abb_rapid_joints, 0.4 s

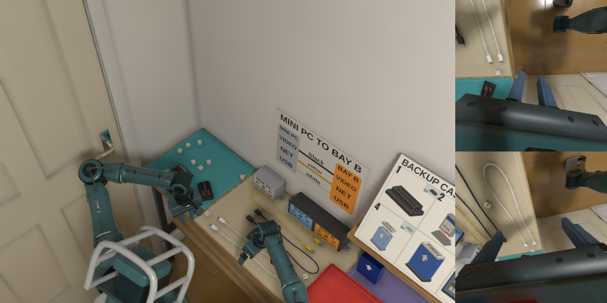R joints 95 12 -90 82 102 -76 -26, 473 57 953, -3 29 -96, -100 -9 0, 110. L joints 139 66 -125 123 111 -89 130, 355 284 1010, 0 0 -100, -98 18 0, 24. Torso joints 340. Base. Camera -133 -624 2500, 40 53 -75, 78 -62 -3
T_ROB_R: MoveAbsJ [94.8,12.5,-90.1,82.0,102.0,-76.4,-26.2], vmax, fine, tool0;
T_ROB_R: g_MoveTo 110.0;
T_ROB_L: MoveAbsJ [138.5,65.8,-124.9,122.8,110.7,-89.2,130.3], vmax, fine, tool0;
T_ROB_L: g_MoveTo 24.5;
Set_torso [340.0];
Set_base [0.0,0.0,0.0];

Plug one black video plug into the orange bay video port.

T_ROB_L: MoveAbsJ [138.5,65.9,-124.9,122.8,110.8,-89.2,130.2], vmax, fine, tool0;
Set_base [89.4,43.3,-1.3];
